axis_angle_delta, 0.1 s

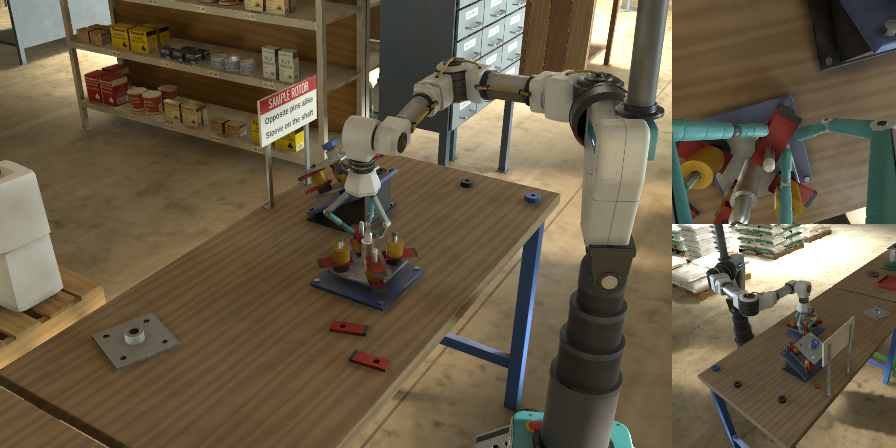R 549 -141 59, -1 -9 -100, -93 -37 4, 32, tips 0 -29 166, 16 11 166, -14 11 166. Base. Camera 317 1476 988, 16 -86 -48, -98 -18 -1

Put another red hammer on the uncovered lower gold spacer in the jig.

position: 0.0 0.0 0.1; gripper: 3.1; thumb: 0.0 -0.1 0.1; index: 0.1 0.0 0.0; middle: -0.1 0.0 0.0
base: 0.0 0.0 0.0
